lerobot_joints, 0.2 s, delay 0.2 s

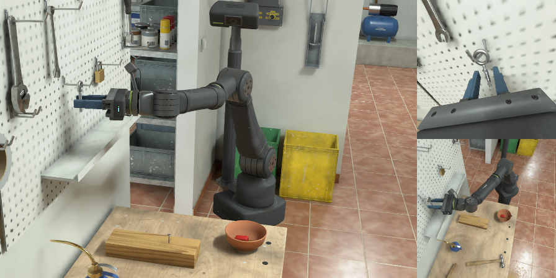R joints 64 39 42 -84 59 -101, 180 -762 1406, -53 -85 0, -85 53 -2, 30. Camera 1522 -1299 1862, -76 54 -36, 57 82 4
{"j1.pos": 64.1, "j2.pos": 38.6, "j3.pos": 41.5, "j4.pos": -83.9, "j5.pos": 58.6, "j6.pos": -100.7, "grip.pos": 28}

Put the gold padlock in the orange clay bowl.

{"j1.pos": 62.6, "j2.pos": 36.9, "j3.pos": 44.1, "j4.pos": -84.5, "j5.pos": 60.3, "j6.pos": -99.7, "grip.pos": 28}
